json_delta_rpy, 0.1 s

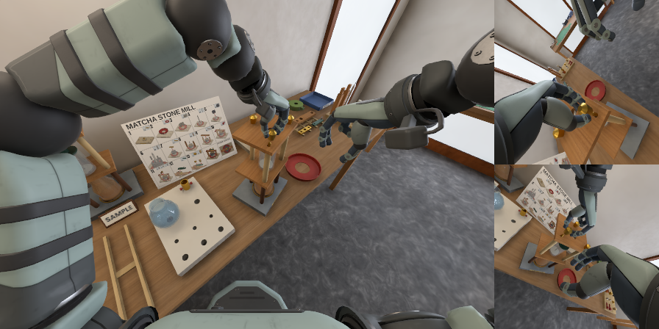R 363 -172 421, 1 1 -100, 92 39 1, 34, tips 13 16 104, 20 63 105, 5 63 105, -8 34 55. L 463 -64 387, 0 1 -100, -58 81 1, 16, tips 13 -23 105, 20 -52 105, 6 -50 105, -8 -37 47. Base. Head 0 49. Camera 132 -3 640, 66 0 -75, 0 -100 0

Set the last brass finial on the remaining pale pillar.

{"right": {"grip": 0.42}, "left": {"grip": 0.01}}
